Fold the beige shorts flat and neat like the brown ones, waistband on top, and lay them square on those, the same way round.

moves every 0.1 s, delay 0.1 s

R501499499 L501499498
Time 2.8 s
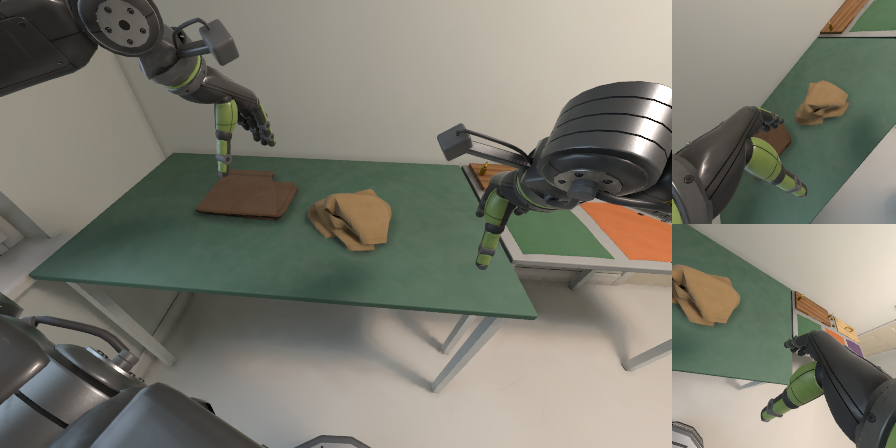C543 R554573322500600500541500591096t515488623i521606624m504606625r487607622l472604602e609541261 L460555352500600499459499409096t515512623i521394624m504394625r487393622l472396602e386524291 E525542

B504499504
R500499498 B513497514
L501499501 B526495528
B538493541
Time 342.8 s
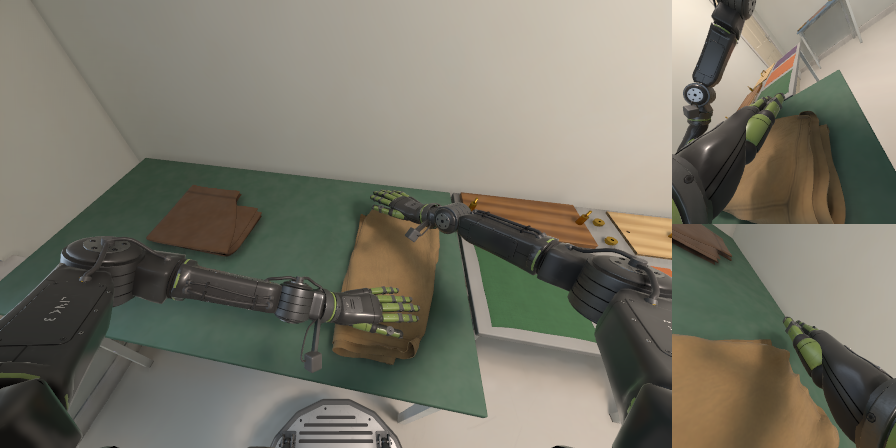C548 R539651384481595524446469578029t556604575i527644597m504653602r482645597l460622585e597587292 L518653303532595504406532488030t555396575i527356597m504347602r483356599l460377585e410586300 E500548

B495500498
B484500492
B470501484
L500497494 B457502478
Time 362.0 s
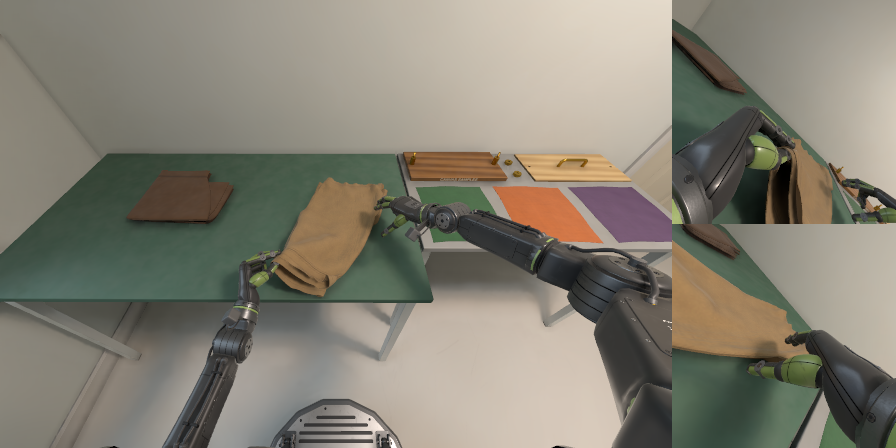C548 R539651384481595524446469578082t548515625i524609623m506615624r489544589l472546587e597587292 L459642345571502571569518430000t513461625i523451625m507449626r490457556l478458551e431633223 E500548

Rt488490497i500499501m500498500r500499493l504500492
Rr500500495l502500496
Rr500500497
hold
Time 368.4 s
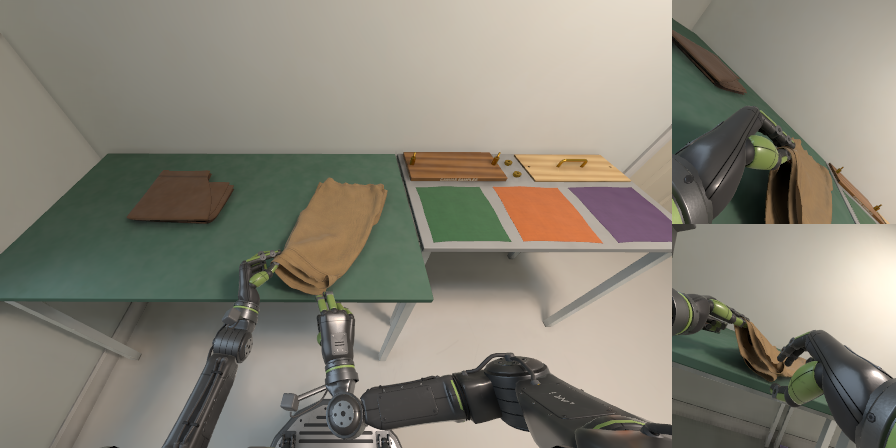C548 R487654316473560576509423564036t515521625i524572626m506572625r490540567l478539560e572624269 L459642346571502571569518430000t513461625i523451625m507449626r490457556l478458551e432633223 E500548

R500499499e503511464
Re500510464
Re497510463
Re495508463
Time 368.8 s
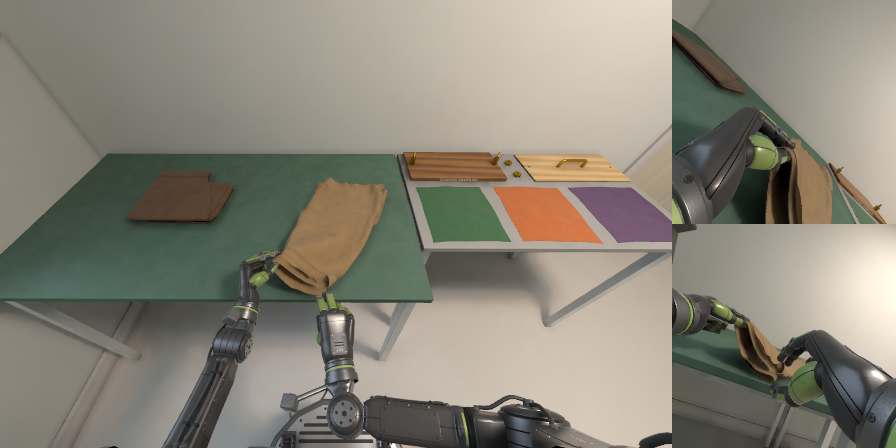C548 R487654316473560576509423564036t515521625i524572626m506572625r490540567l478539560e573630253 L459642346571502571569518430000t513461625i523451625m507449626r490457556l478458551e432633223 E500548

R500499499e492506463
Re491504468
hold
hold
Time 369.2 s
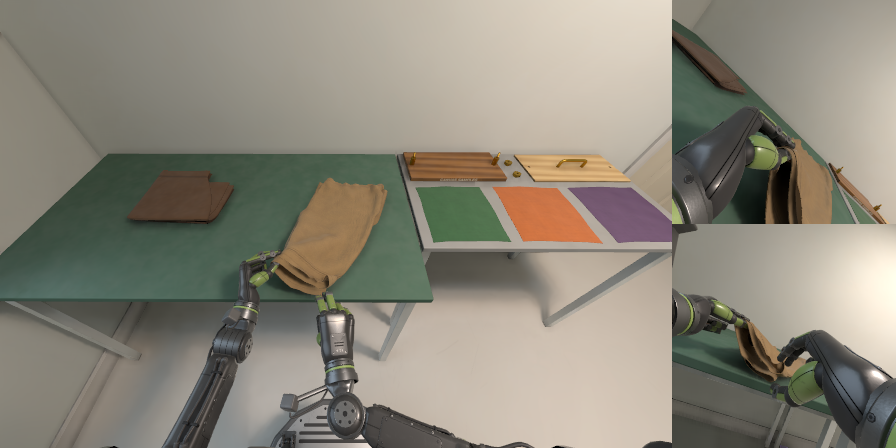C548 R487654316473560576509423564036t515521625i524572626m506572625r490540567l478539560e570633238 L459642346571502571569518430000t513461625i523451625m507449626r490457556l478458551e432633223 E500548

hold
hold
hold
hold
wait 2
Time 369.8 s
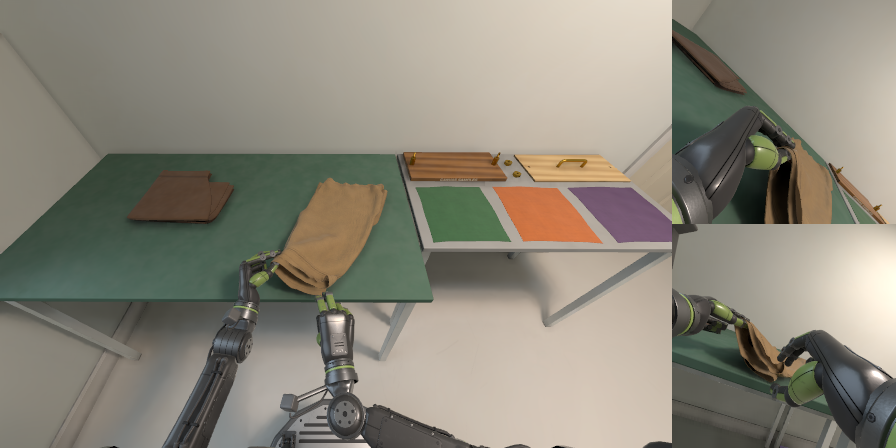C548 R487654316473559576509423563036t515521625i524572626m506572625r490540567l478539560e569633237 L459642346571502571569518430000t513461625i523451625m507449626r490457556l478458551e432633223 E500548

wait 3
R500500499500499500500t500495500i500505500m500505500 L501499498
R500501497t500487500i500513500m500513500 L501500496
R499502495500498500500 L501500493
R499503494500498501500 L501500491
R499504494500498501500 L501500490
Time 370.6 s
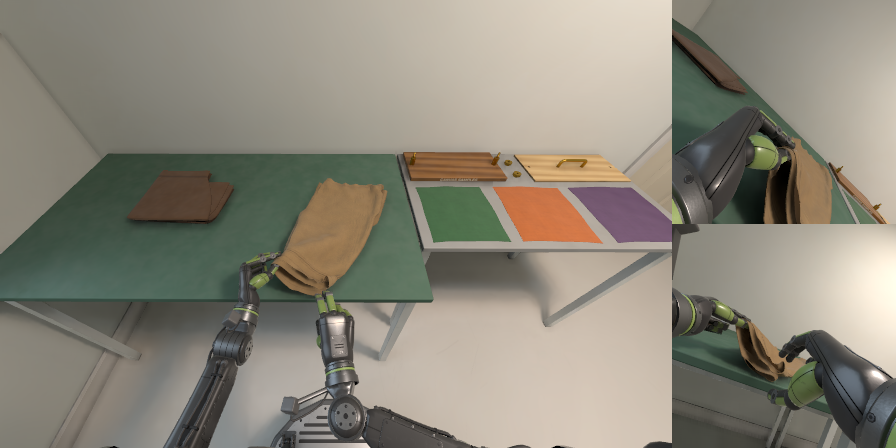C548 R487654315472559575508423563057t515511625i524583626m506583626r490540567l478539560e570632237 L459642344571502571569518430000t513461625i523451625m507449626r490457556l478458551e432633222 E500548

R499504494501498500500 L501501489
R499504493501497500500 L501501488
R499504493 L501501488
R499504493501498501500 L501500489
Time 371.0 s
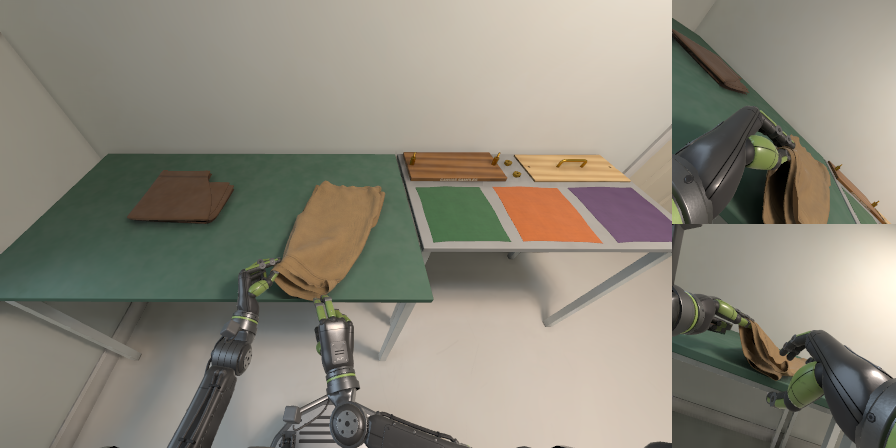C548 R486656312469558575506423563062t515508625i524585626m506585625r490540567l478539560e571632237 L460643339571502571569518430000t513461625i523451625m507449626r490457556l478458551e432632218 E500548

R499503493501497501500 L501501489
R499504494 L501501489
R498504494500498500500 L502501489
R498504494501497501500 L502501489
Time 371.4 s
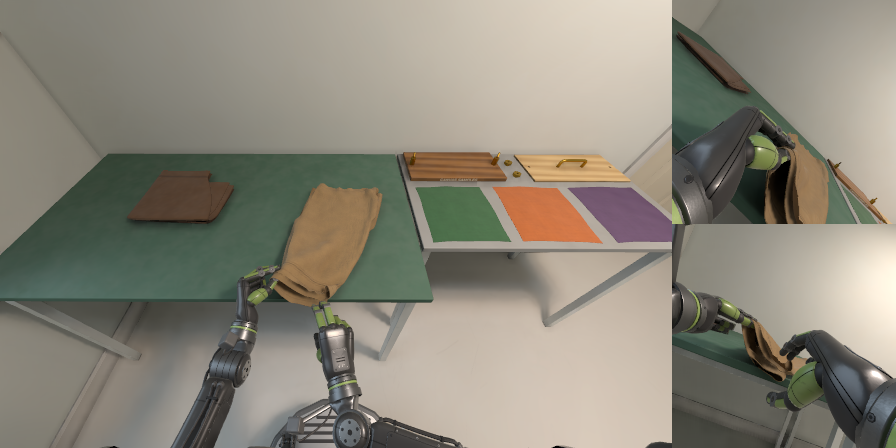C548 R485658309466557574505422562062t515508625i524585626m506585625r490540567l478539560e572632236 L460643335571502571569518430000t513461625i523451625m507449626r490457556l478458551e432631213 E500548

R499503495 L501500491
R500502496500499500500 L501500493
R500501497500499500500 L500500495
R500501498
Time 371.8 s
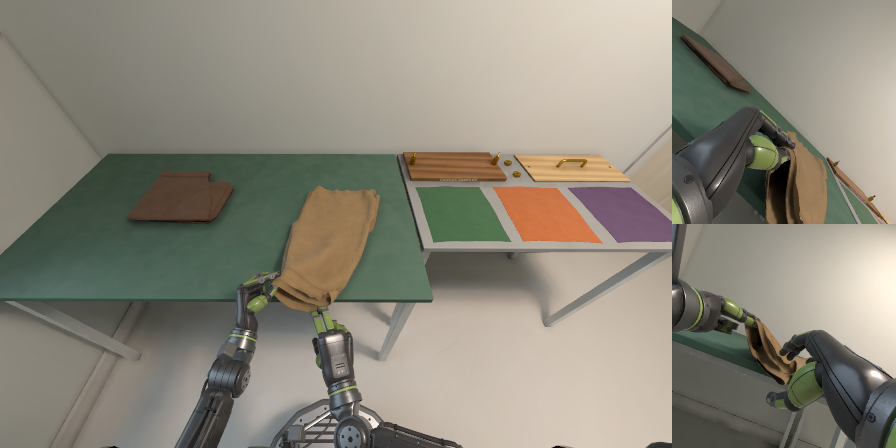C548 R485660307463557574503422562062t515508625i524585626m506585625r490540567l478539560e573632236 L461644331571502571569518430000t513461625i523451625m507449626r490457556l478458551e432630210 E500548

hold
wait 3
R500499501 L501500500
L501500501
L501500501
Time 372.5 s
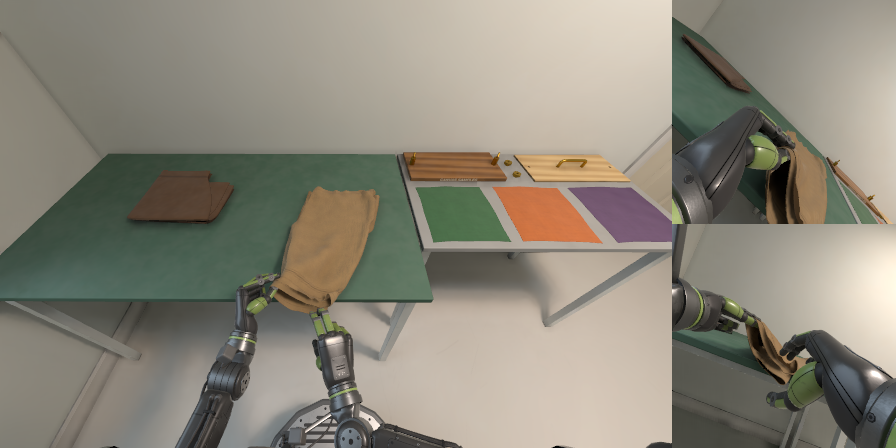C548 R485660306463556574503421562062t515508625i524585626m506585625r490540567l478539560e573632236 L461644330571502571569518430000t513461625i523451625m507449626r490457556l478458551e432629209 E500548

hold
hold
hold
R500500503
R500501505
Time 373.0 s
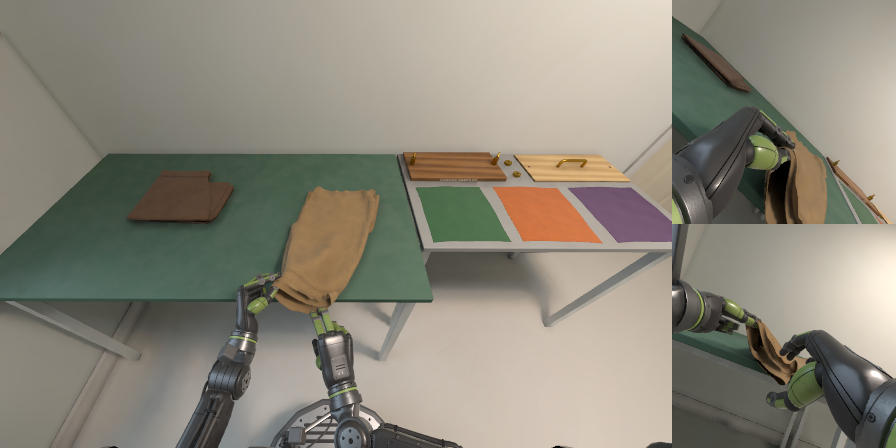C548 R485660307463556574503421562062t515508625i524585626m506585625r490540567l478539560e573632236 L461644330571502571569518430000t513461625i523451625m507449626r490457556l478458551e432630210 E500548

R499501507
R498501509
R498501511
R499501512
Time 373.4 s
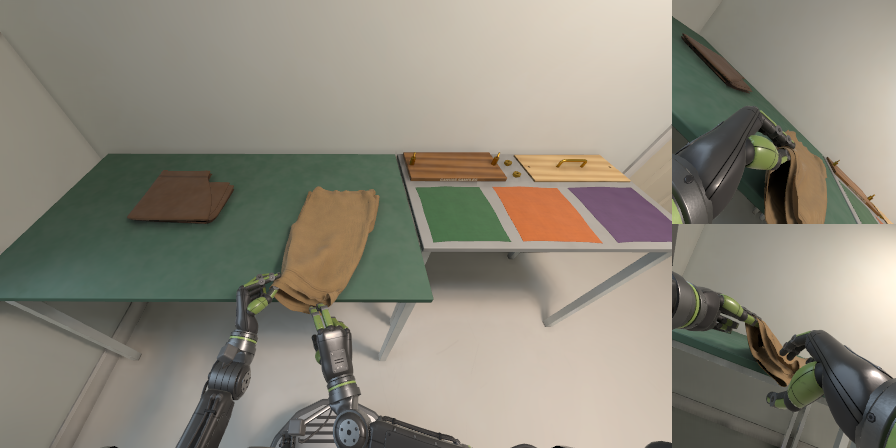C548 R484661310463556574503421562062t515508625i524585626m506585625r490540567l478539560e572632238 L461644330571502571569518430000t513461625i523451625m507449626r490457556l478458551e432630210 E500548

R499500512
R500499512
R500500512
R500500512
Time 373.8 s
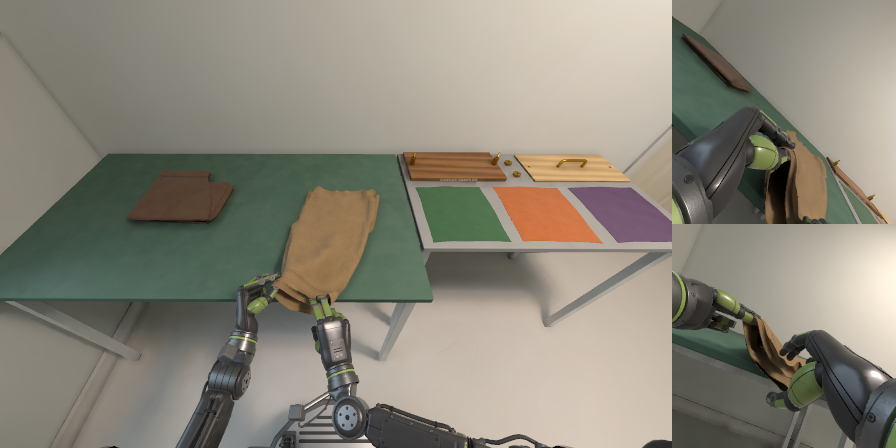C548 R484661315463556574503421562062t515508625i524585626m506585625r490540567l478539560e571632241 L461644330571502571569518430000t513461625i523451625m507449626r490457556l478458551e432630210 E500548

R500499512
R500498513
R500498512
R500498511
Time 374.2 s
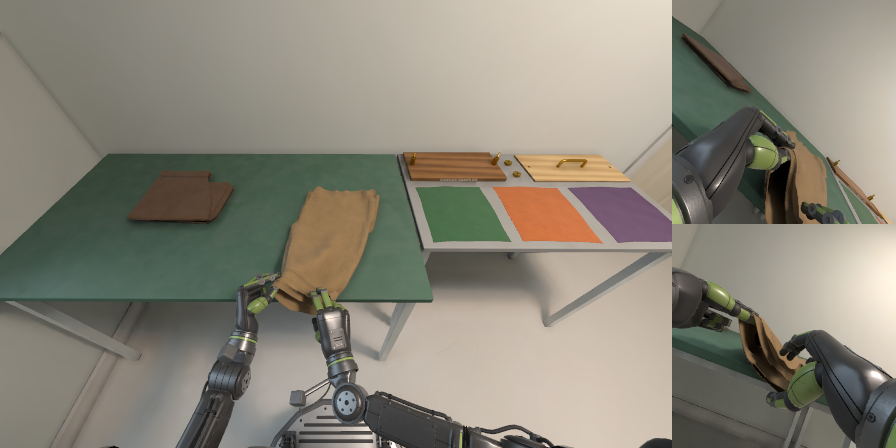C548 R483661321463556574503421562062t515508625i524585626m506585625r490540567l478539560e570632243 L461644330571502571569518430000t513461625i523451625m507449626r490457556l478458551e432630209 E500548

R501497511
R501495509
R501492507e503499506
R502489506
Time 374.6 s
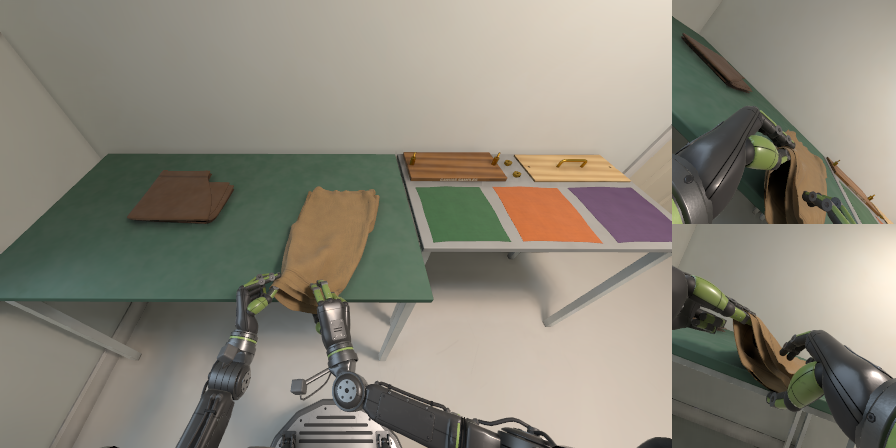C548 R483659325463556574503421562062t515508625i524585626m506585625r490540567l478539560e569632246 L461644330571502571569518430000t513461625i523451625m507449626r490457556l478458551e432630209 E500548

R503490507
R503493507
R503495506
R502497504
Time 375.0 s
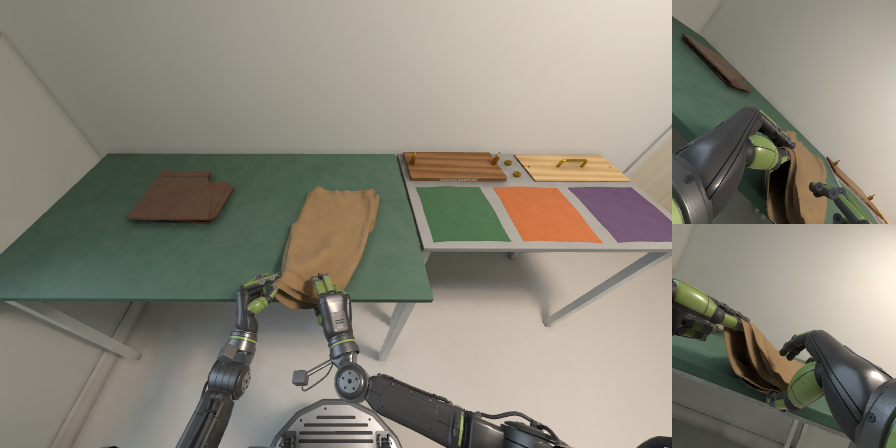C548 R484655328463556574503421562062t515508625i524585626m506585625r490540567l478539560e570632247 L461644330571502571569518430000t513461625i523451625m507449626r490457556l478458551e432630209 E500548

R501499502
hold
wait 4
Rt500506500i500496500m500495500
hold
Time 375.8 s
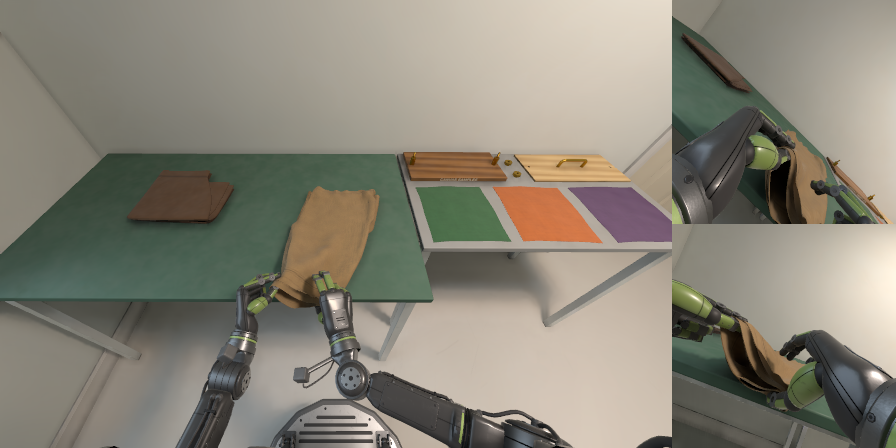C548 R485655329463556574503421562062t515508625i524585626m506585625r490540567l478539560e571631248 L461644330571502571569518430000t513461625i523451625m507449626r490457556l478458551e432630209 E500548

Rt500506500i500496500m500495500
Rt500504500i500495500m500495500
Rt500504500i500495500m500495500
Rt500504500i500495500m500495500
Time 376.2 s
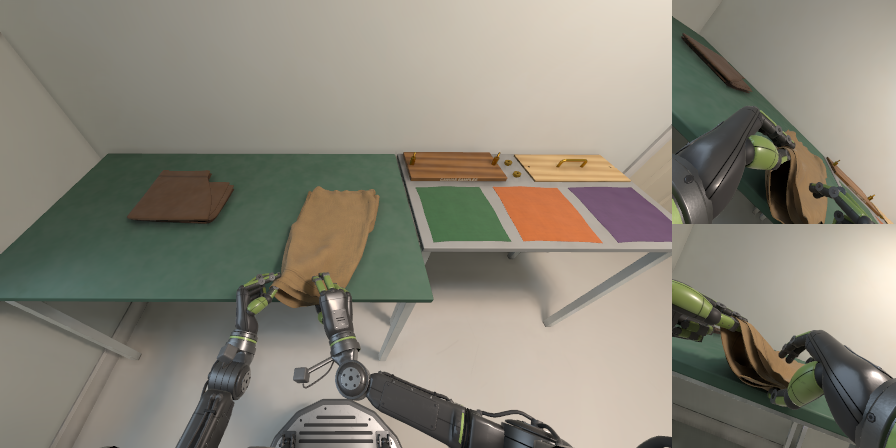C548 R485655329463556574503421562048t515515625i524579626m506578626r490540567l478539560e571631248 L461644330571502571569518430000t513461625i523451625m507449626r490457556l478458551e432630209 E500548

Rt500504500i500494500m500495500
Rt500504500i500494500m500495500
Rt500504500i500494500m500495500
Rt500505500i500494500m500495500
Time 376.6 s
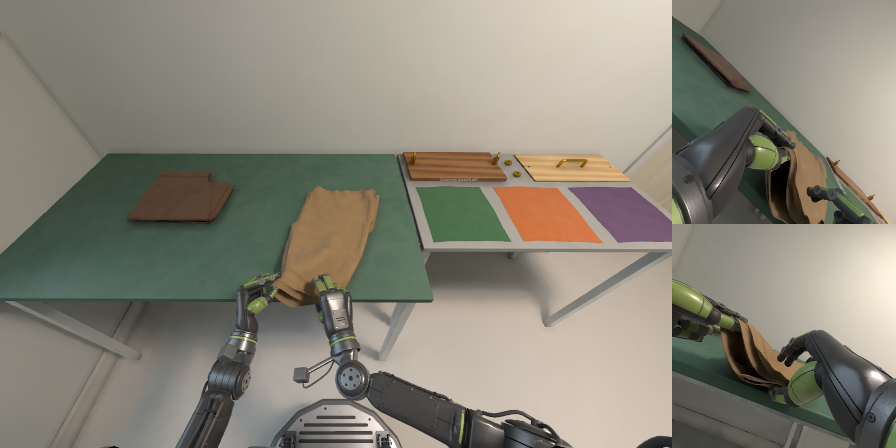C548 R485655329463556574503421562037t515519625i523571626m506571625r490540567l478539560e571631248 L461644330571502571569518430000t513461625i523451625m507449626r490457556l478458551e432630209 E500548

Rt499505500i500494500m500495500
Rt499505500i500494500m500495500
Rt500506500i500494500m500495500
Rt500506500i500494500m500494500
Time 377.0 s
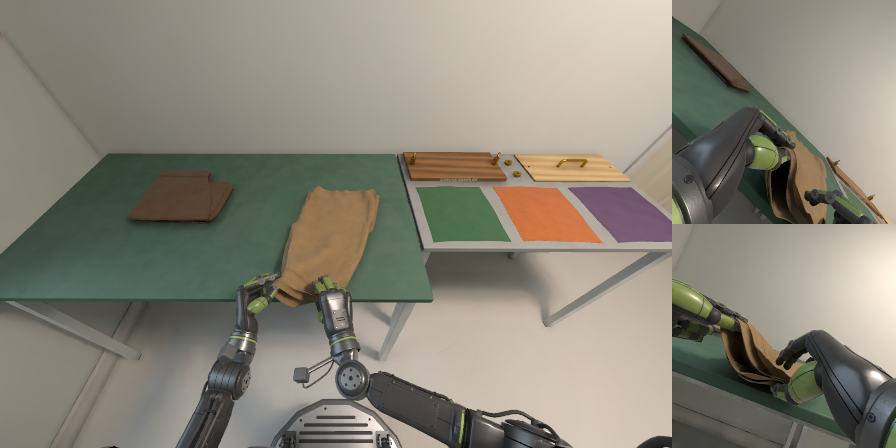C548 R485655329463556574503421562025t515524625i524564626m506565626r490540567l478539560e571631248 L461644330571502571569518430000t513461625i523451625m507449626r490457556l478458551e432630209 E500548

Rt500506500i500494500m500494500
Rt500506500i500494500m500494500
Rt500506500i500493500m500494500
Rt500507499i500493499m500494499
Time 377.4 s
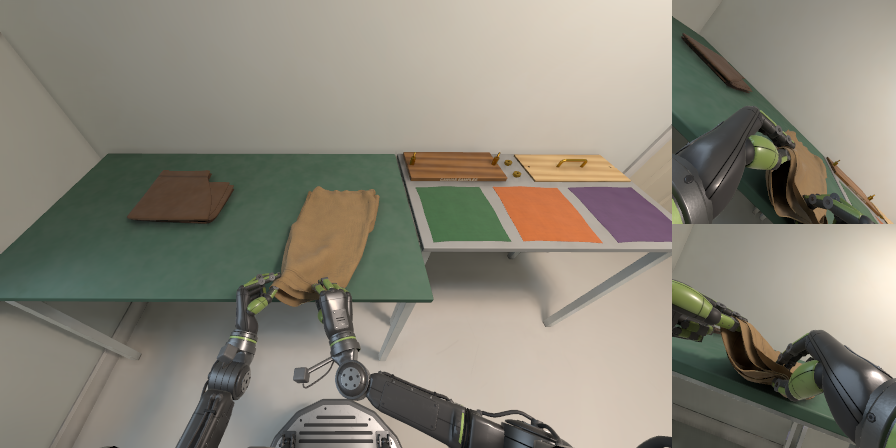C548 R485655329463556574503421562010t515532625i524556626m506557626r490540567l478539560e571631248 L461644330571502571569518430000t513461625i523451625m507449626r490457556l478458551e432630209 E500548

Rt500507500i500493499m500494500
Rt500506500i500494499m500495500
Rt500508499m500494499
Rt500511497i498495498m500495497r500500499
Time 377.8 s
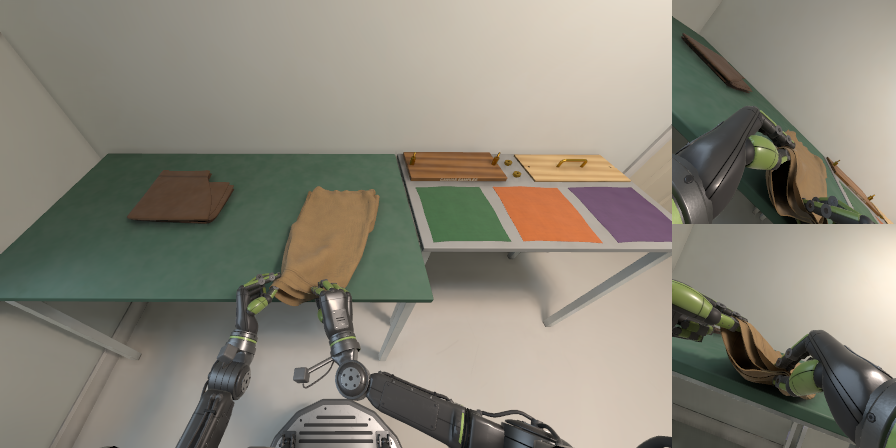C548 R485655329463556574503421562002t515534626i525551626m507552627r490540567l478539560e571631248 L461644330571502571569518430000t513461625i523451625m507449626r490457556l478458551e432630209 E500548

Rt502523492i496489496m499489494r500500497l501500498
Rt504534485i494484493m498484491l501500497
Rt504536483i494482492m497483490r500500497
Rr500500497l501500497
Rt504537483i493485493m498483490r500500497
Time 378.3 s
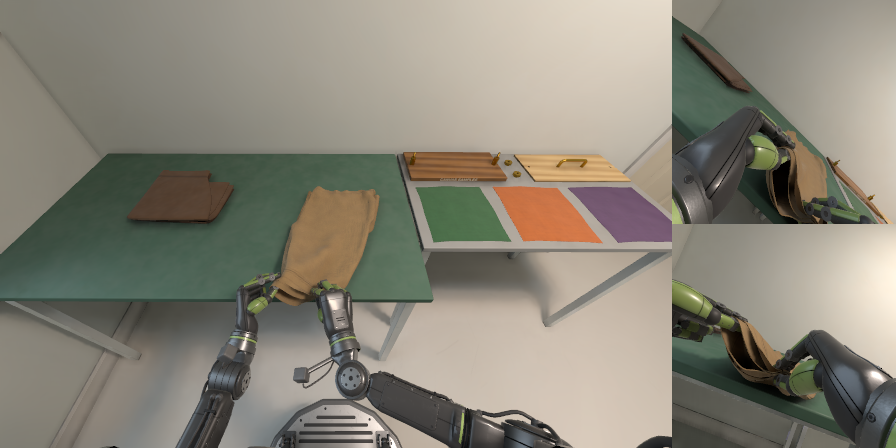C548 R485655329463556574503421562000t515536626i525548625m507551626r490540563l479539557e571631248 L461644330571502571569518430000t513461625i523451625m507449626r490457556l478458551e432630209 E500548

Ri494484492m497483490r500500497l500500498
Rr500500497l500500498
Rl500500498
Rr500501497l500501498
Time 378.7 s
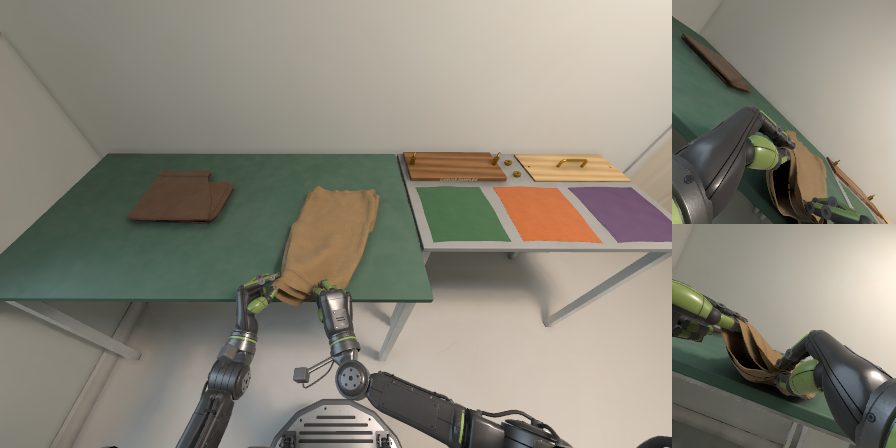C548 R485655329463556574503421562000t514536626i524549625m506552626r490540559l479539554e571631248 L461644330571502571569518430000t513461625i523451625m507449626r490457556l478458551e432630209 E500548

Rl500501498
R501500501
R501501501r500501499l500501499
R501501500
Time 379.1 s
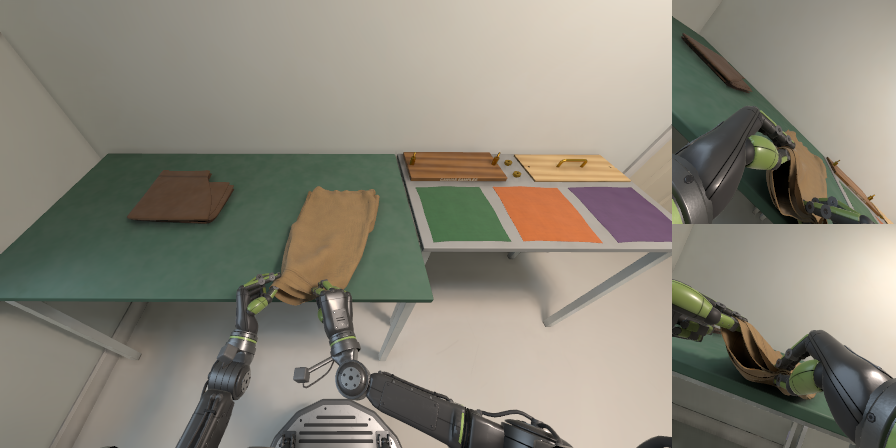C548 R485655329463556574503421562000t514536626i524549625m506552626r490541557l478540552e571631248 L461644330571502571569518430000t513461625i523451625m507449626r490457556l478458551e432630209 E500548

R501501500r499502499l500501499
R501501500
R501501500
R501501500
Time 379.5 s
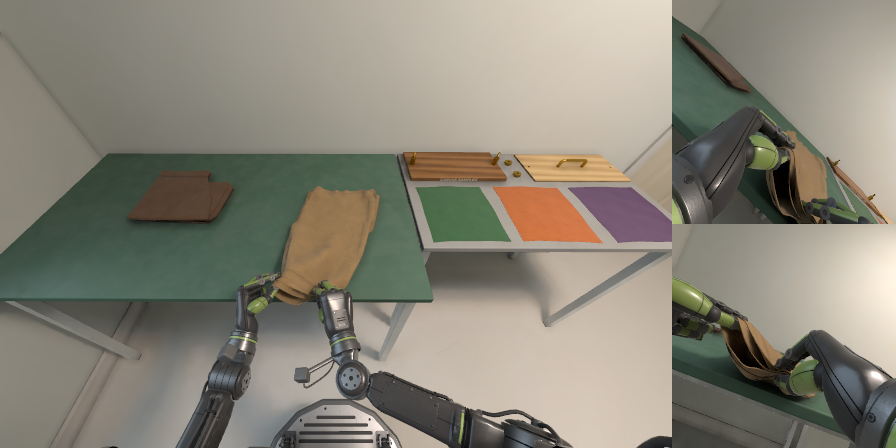C548 R485656329462556574503421562000t514536626i524549625m506552626r490542556l478542551e571631248 L461644330571502571569518430000t513461625i523451625m507449626r490457556l478458551e432630209 E500548

R501502501
Rm498482490
R501501500
R501501500
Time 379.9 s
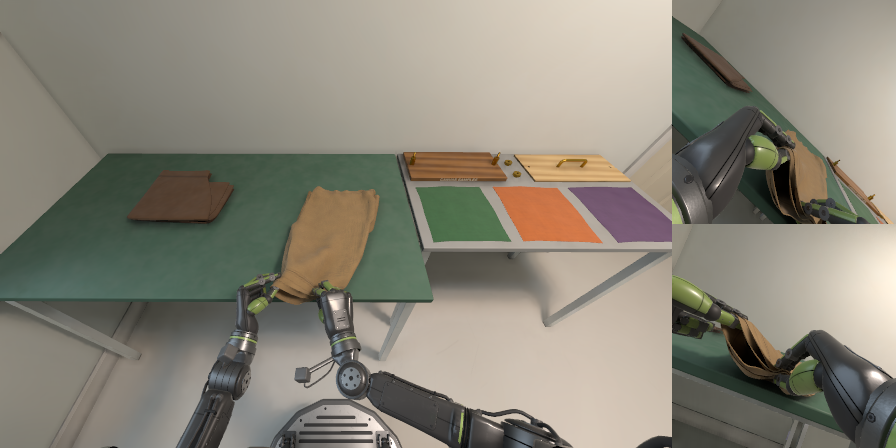C548 R485656329462556574503421562000t514536626i524549625m507552626r490543556l478542551e571631248 L461644330571502571569518430000t513461625i523451625m507449626r490457556l478458551e433630209 E500548

hold
hold
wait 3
R504498501501499499500 L501498500
R507495502501497500500 L503497501
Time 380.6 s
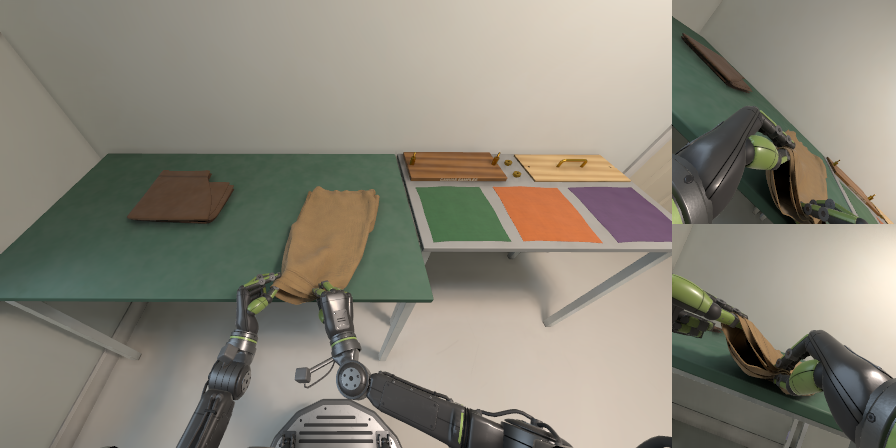C548 R485657329462556574503421562000t514536626i525549625m507551626r490543556l478542551e571631248 L461644330571502571569518430000t513461625i523451625m507450626r490457556l478458551e433630209 E500548

R511492504501496500500 L506496502499500499500
R514489505502495500500 L507495503
R516486506502494500500 L508493504499500500500
R517485507502493500500 L509492505
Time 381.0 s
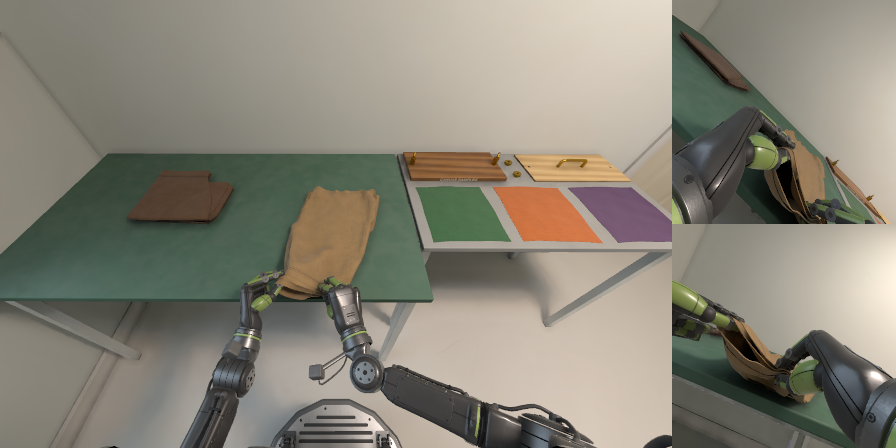C548 R490653331458555572499420560000t514536626i525549625m507551626r490543556l478542551e577629250 L463643331570502571570517430000t513461625i523451625m507450626r490457556l478458551e435630210 E500548

R517484507502493501500 L510492505498500500500
R517484507502493501500 L510492505
R517484507502493500500 L510491505499500500500
R517484508503492500500 L510491506498500500500
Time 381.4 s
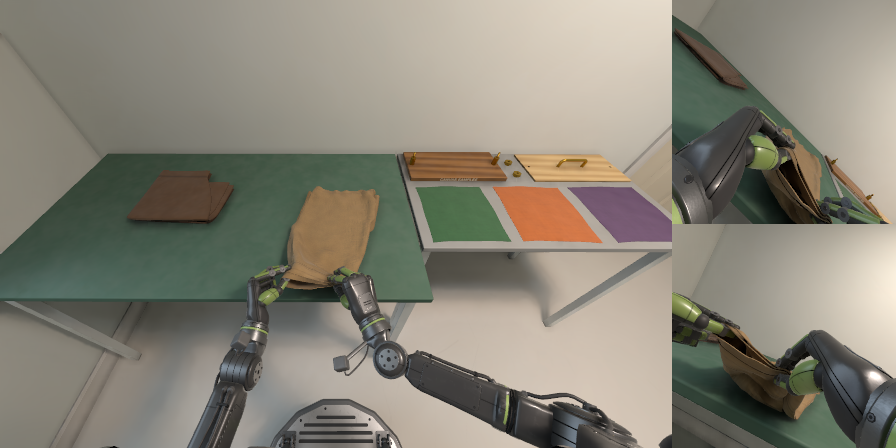C548 R497646333450553569493418557000t514536626i525550626m507551626r490543556l478542551e587624253 L468639334570504571570516430000t513461625i523451625m507450626r490457556l478458551e438631211 E500548

R516484508503493501500e523482513 L510491506
R516483508502493501500e522481512 L510490507498500499500
R516483509502493500500 L509490507498500499500
R515483509502493500500 L510488507498500500500
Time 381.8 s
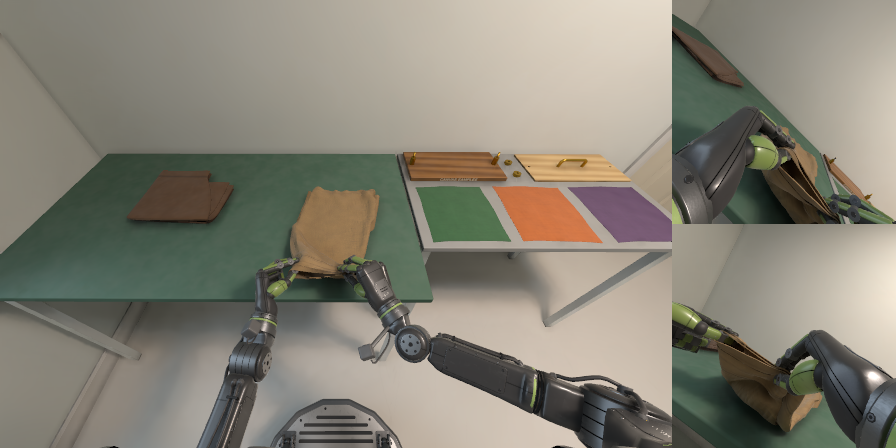C548 R503640337442550565488416554000t515536626i525550626m507551626r490543556l478542551e597617257 L473636337570505571570513430000t513461625i523451625m507450626r490457556l478458551e444631212 E500548

R515483509502493501500 L510488508497500500500
R515483509502494501500 L510488508
R515483510502494500500 L510487508498500500500
R514482510502493500500 L509486509497500500500
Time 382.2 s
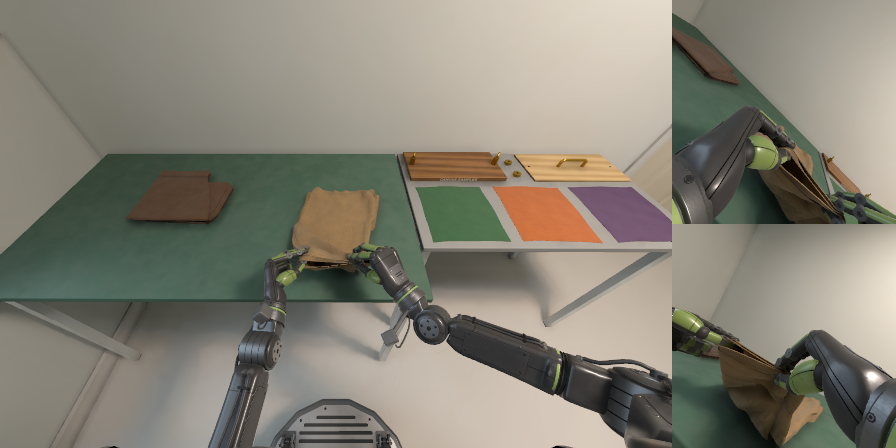C548 R508633341436548560484415550000t515536626i525550626m507551626r490543556l478542551e604610261 L478631340570507571570511430000t513461625i523451625m507450626r490457556l478458551e450631215 E500548

R513483509501493501500t504536483 L509487509e508501510
R511485508501494501500 L508488508498501500500
R508488506501496500500 L505491506
R506490504501497500500 L502493504499500500500
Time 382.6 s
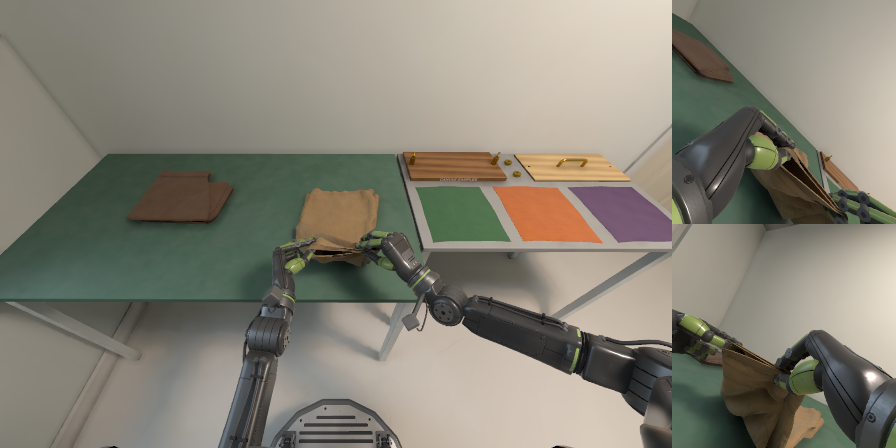C548 R513627344431546555480414547000t515536626i525550626m507551626r490543556l478542551e608602265 L483626344570510570570509429000t513461625i523451625m507450626r490457556l478458551e455632219 E500548

R504495501 L500496501
hold
hold
hold
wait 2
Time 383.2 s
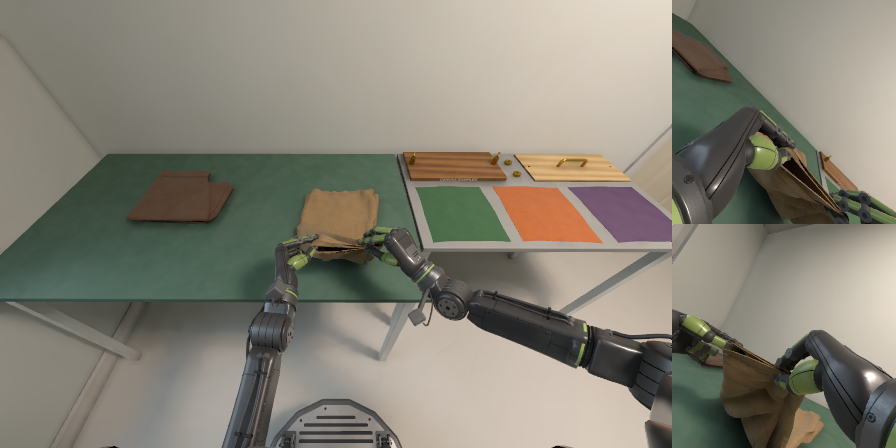C548 R514625345430546554479414546000t515536626i525550626m507551626r490543556l478542551e610599267 L484625345570510570570508429000t513461625i523451625m507450626r490457556l478458551e457632220 E500548

R500498499 L497499499
Re499505494
Re497510490
R500498499e497511489
Re497510490
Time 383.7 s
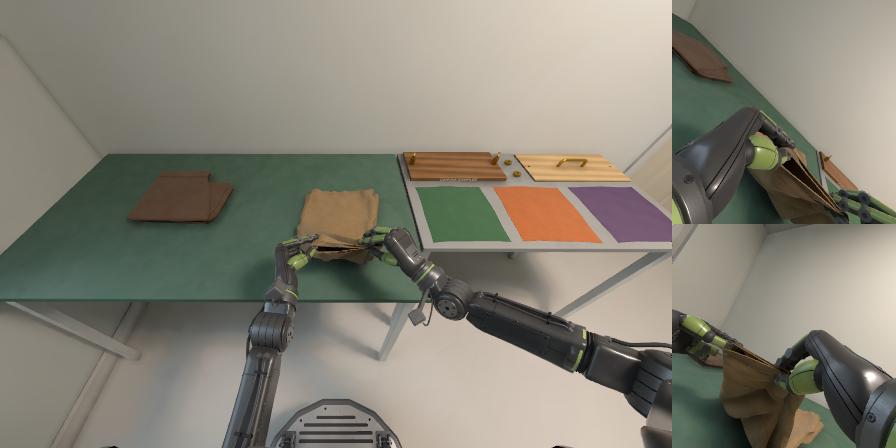C548 R514625345430546554479414546000t515536626i525550626m507551626r490543556l478542551e609602264 L484625345570510570570508429000t513461625i523451625m507450626r490457556l478458551e457632220 E500548

R499494500e497508492 L497496500
R499490502499500499500e498505494 L497491502499500500500e494502505
R498485504498501499500e498505495 L497485504e491503508
R497480505497502499500e496507494 L497482505498500500500e490503511
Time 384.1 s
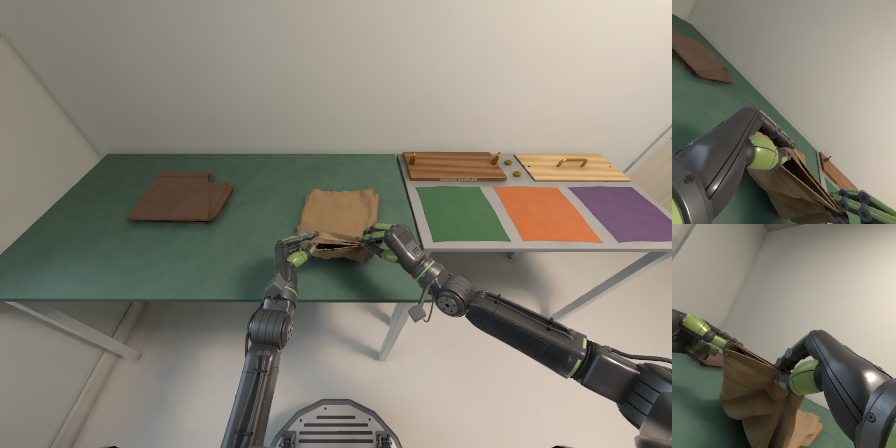C548 R514623346430547554479414547000t515536626i525550626m507551626r490543556l478542551e608605261 L484622346570511570570508429000t513461625i523451625m507450626r490457556l478458551e456632221 E500548

R496475506497502499500e489515490 L496478506498501500500e488504514
R495472506497501499500 L496475506498501500500e486504518
R495471505497501499500e459541479 L497474506497500500500e485504521
R496472505496502498500e451540484 L497474506e484503523
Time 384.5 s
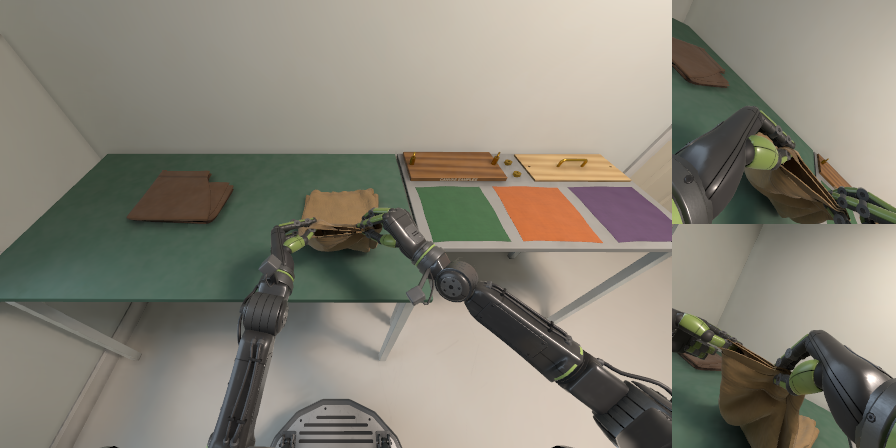C548 R513613349432551553478417552000t515536626i525550626m507551626r490543556l478542551e602613256 L483613349571513570570506428000t513461625i523451625m507450626r490457556l478458551e452634227 E500548

R497474506496503498500 L497474506498500500500e483502525
R497473507496503499500 L497474507498500500500e483501528
R497473507496503499500 L498475507498501500500e483499529
R497473506496503498500 L497474506498501500500e482498531
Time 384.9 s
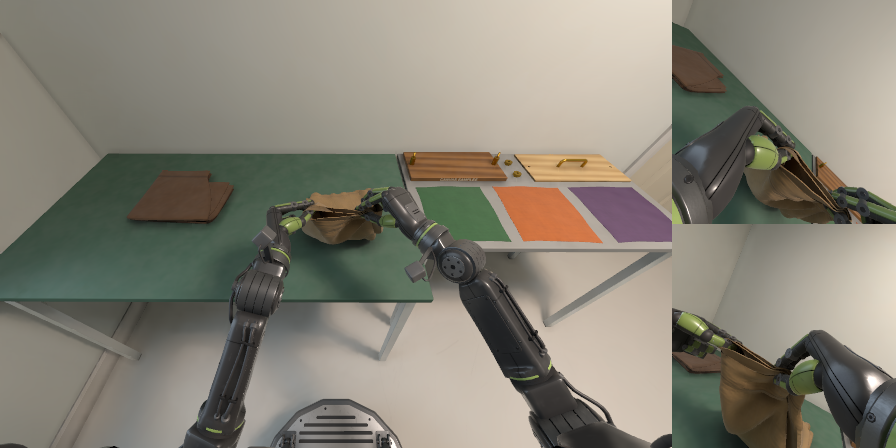C548 R512602353436556552479421558000t515536626i525550626m507551626r490543556l478542551e584625254 L482602352570516569570503429000t513461625i523451625m507450626r490457556l478458551e445634238 E500548

R496473505497502498500 L497473505497500500500e482496532
R496473505497502499500 L497473505e483493533
R496472505497503499500 L497474505498500500500e483491532
R495473504497504499500 L497474505e483490533
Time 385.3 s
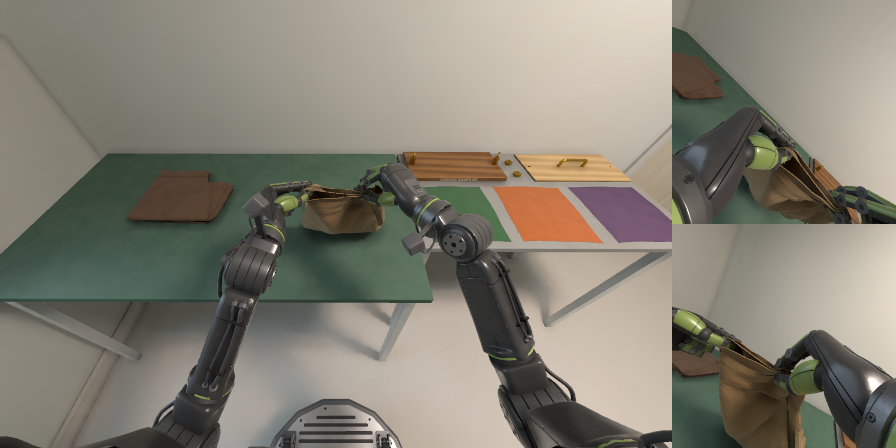C548 R511591355439560551479425563000t515536626i525550625m507551626r490543556l478542551e576626262 L481591355570518569570501428000t513461625i523451625m507450626r490457556l478458551e438633251 E500548

R495474504497504500500 L496474504499500500500e483488533
R495474504497504500500 L495474504499500500500e483485533
R495474504497504499500e493488525 L495473505498501500500e484483532
R495474504497504499500e501483526 L496473505e491483529
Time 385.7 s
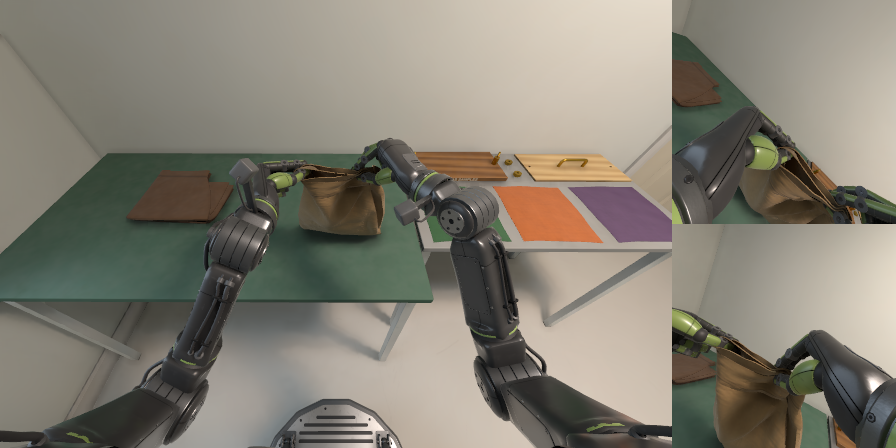C548 R509580358443564552483429568000t514536626i525549625m507551626r490543556l478542551e568624272 L480580358570520568570499428000t513461625i523451625m507450625r490457556l478458551e430627266 E500548

R496474504498503499500e499483526 L496474504499500500500e497485526
R496474504498503499500e499482526 L496473504499500500500e495483526
R495474503497504500500e502479526 L495473504499500500500e495482526
R496473504497504500500e499478526 L495473504498500500500e494479526
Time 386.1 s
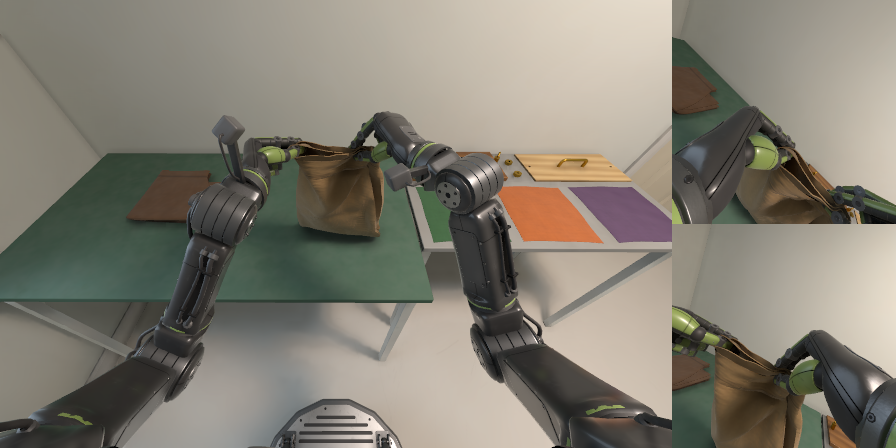C548 R507570360446567552486432572000t514536626i525549625m507551626r490543556l478542551e568617283 L478569360571521567569498428000t513461625i523451625m507450626r490457556l478458551e427620277 E500548

R497474504497504499500e494479524 L496474503e496479525
R497474503498504499500e497477523 L497473503499500500500e500481522
R497474502498503499500e502474522 L497473503e504481521
R498473503498503500500e501473521 L498473503499500500500e504481519
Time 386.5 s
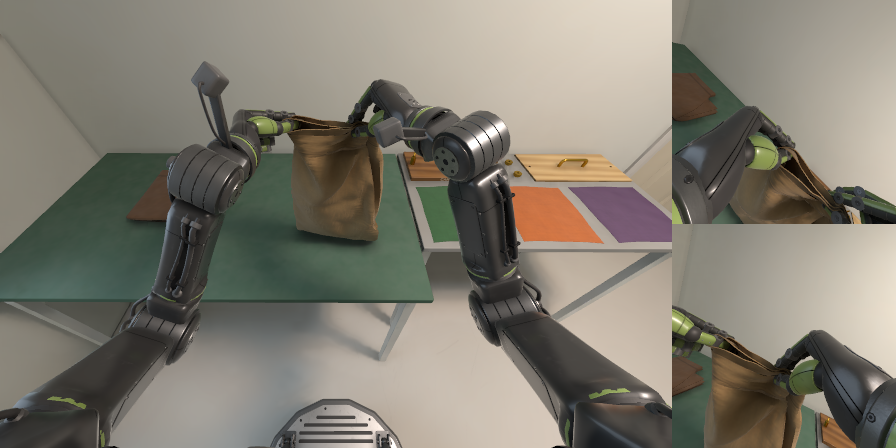C548 R506559362450569552489435576000t514536626i524549625m507551626r490543556l478542551e567607293 L476558362571523567569496428000t513461625i523451625m507450625r490457556l478458551e426612288 E500548

R497473503498504500500e501472519 L498473503
R497473503498504500500e503471518 L498473503
R498473503498503500500e500472517 L497473502499500500500e498476518
R498474502498503500500e495475515 L497473502e491472518
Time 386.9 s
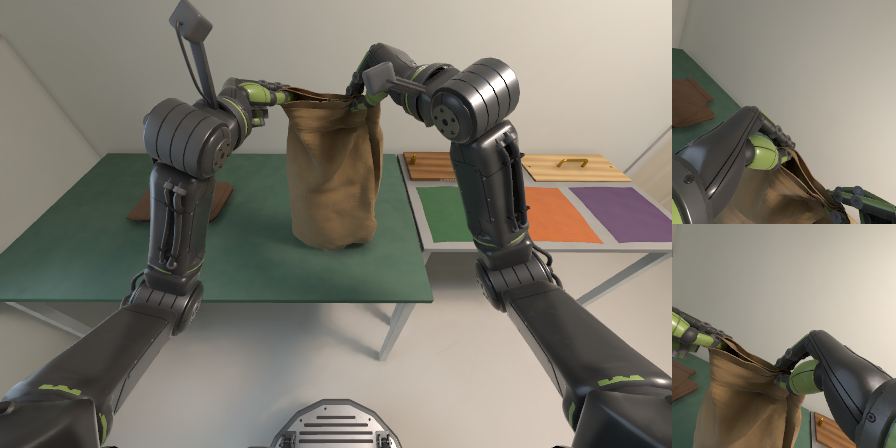C548 R505548364453571552493438578000t514536626i524549625m507551626r490543556l478542551e568594302 L475547364571524567569495428000t513461625i523451625m507450625r490457556l478458551e428603296 E500548

R497473502498503500500e497472514 L497473502e494473515
R498473502498504500500e501469512 L498473502499500500500e501476514
R499475502499504500500e500472510 L499475502e504479512
R499478501499503500500 L499478502e504482510
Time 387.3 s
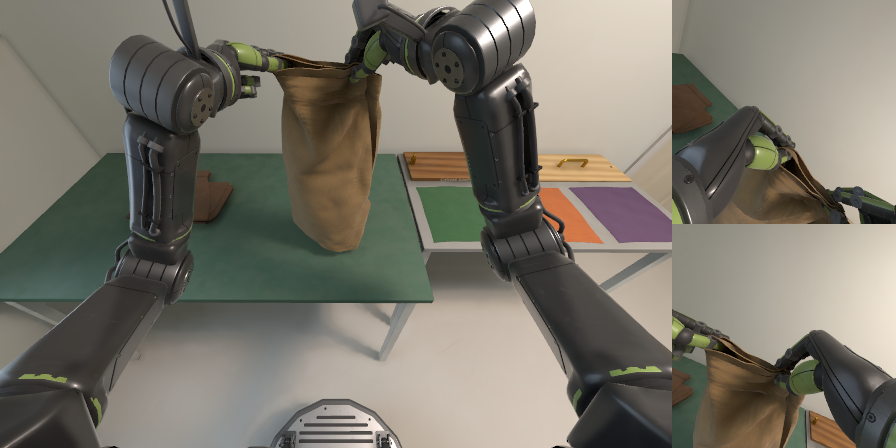C548 R504537366456573552497441581000t514536626i524549625m507551626r490543556l478542551e567581308 L474536366571525566570494428000t513461625i523451625m507450625r490457556l478458551e426591303 E500548

R499482501 L500482501e503486507
R500486500499501500500e502486503 L499487500
R500492499e503489502 L499492499
Re501496501
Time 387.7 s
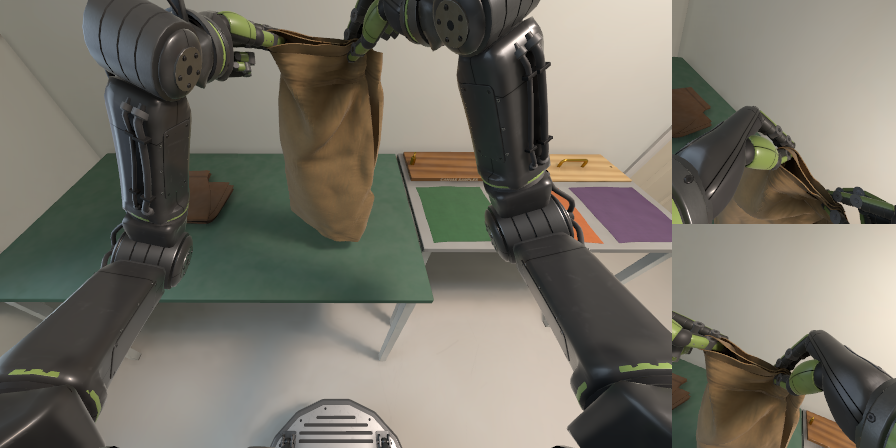C548 R503530366457574552499442582000t514536626i524549625m507551626r490543556l478542551e566573311 L474529367571525566569494428000t513461625i523451625m507450625r490457556l478458551e427585306 E500548

hold
hold
hold
hold
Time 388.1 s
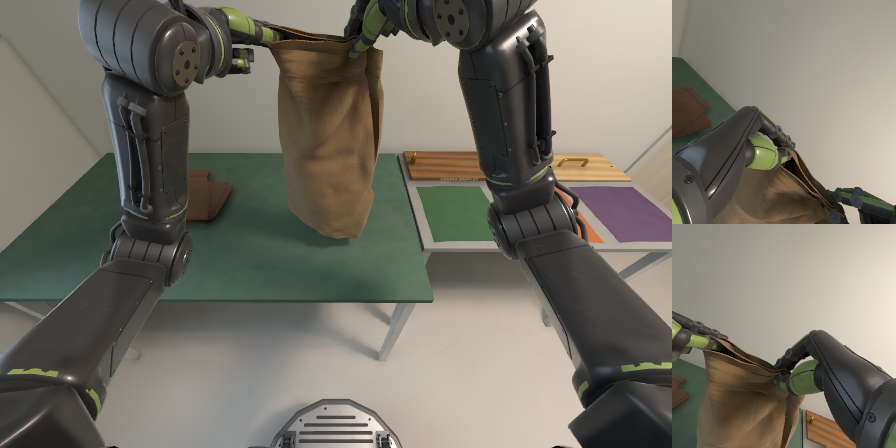C548 R503530366457574552499442582000t514536626i524549625m507551626r490543556l478542551e566571311 L474529367571525566570494428000t513461625i523451625m507450625r490457556l478458551e427584307 E500548

R501498498 L500499497
R501498497
R500498497 L500498497
L500498498
